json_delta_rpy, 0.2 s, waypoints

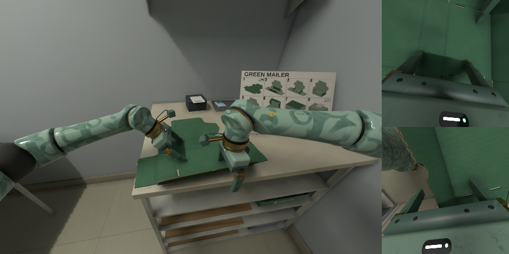R 522 -83 847, 1 0 -100, 97 25 1, 110. L 616 92 848, 17 -63 -76, -97 -26 0, 103. Base. Head 6 34. Camera 238 9 1212, 83 9 -56, 11 -99 0

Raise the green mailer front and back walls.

{"right": {"position": {"x": 0.5, "y": 0.1, "z": -0.6}, "grip": 0.63}, "left": {"position": {"x": -1.4, "y": -1.0, "z": -8.0}, "rotation": {"roll": 0.9, "pitch": -0.3, "yaw": -0.5}, "grip": 0.95}, "base": {"forward": -0.2, "left": 0.0, "turn_left": 0.0}}
